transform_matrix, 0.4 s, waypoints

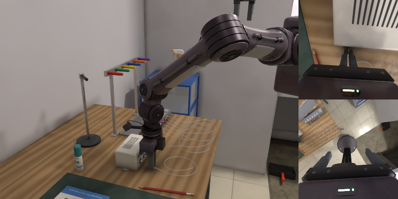R 370 -62 1346, 0 0 -100, 0 -100 0, 110. L 330 550 874, 0 0 -100, 46 -89 0, 6. Base. Camera -232 1064 1402, 70 -63 -34, -67 -74 -2
right matrix: 1.000 0.000 0.000 0.370 0.000 -1.000 -0.001 -0.062 0.000 0.001 -1.000 1.346; gripper: 0.110
left matrix: 0.890 0.455 0.002 0.330 0.455 -0.890 0.001 0.550 0.002 0.000 -1.000 0.874; gripper: 0.006
base: 0.000 0.000 0.000

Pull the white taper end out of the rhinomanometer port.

right matrix: 1.000 0.001 0.000 0.370 0.001 -1.000 -0.001 -0.061 0.000 0.001 -1.000 1.346
left matrix: 0.890 0.455 0.000 0.330 0.455 -0.890 0.000 0.550 0.000 0.001 -1.000 0.874; gripper: 0.024
